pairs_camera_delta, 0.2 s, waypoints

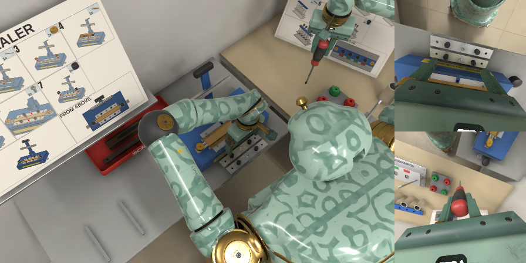R 362 -241 1066, 0 49 87, -95 -26 15, 29. L 144 32 1167, 0 49 87, -77 56 -32, 104. Base. Camera 1096, 1 -49 -87

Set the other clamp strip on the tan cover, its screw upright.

R: position x=+0 y=+0 z=+0 grip=-28 | L: position x=+0 y=+9 z=+16 rotation rx=+0.7 ry=+0.1 rz=+0.0 | base forward=+0 left=+0 turn_left=+0.0
